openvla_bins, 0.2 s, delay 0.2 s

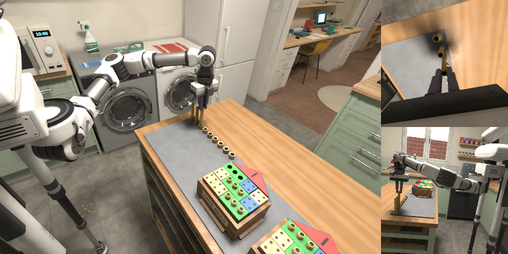R 55 -91 863, -3 77 63, 84 -32 44, 14. Base. Camera 606, 4 -77 -63

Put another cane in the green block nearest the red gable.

135 128 92 128 128 128 17 128 128 128
